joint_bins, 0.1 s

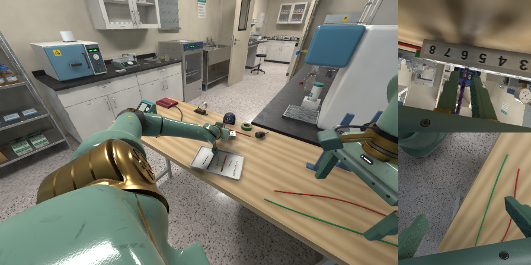R joints 120 -6 -97 74 -101 106 -110, 447 97 228, 0 0 -100, 43 90 0, 110. L joints 30 76 -43 93 15 -51 106, 549 609 48, 74 50 -44, -56 83 -1, 18. Torso joints 300. Camera 123 78 502, 38 72 -58, 88 -47 0

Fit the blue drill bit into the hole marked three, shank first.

128 128 128 128 128 128 128 255 125 135 128 137 134 124 131 42 128
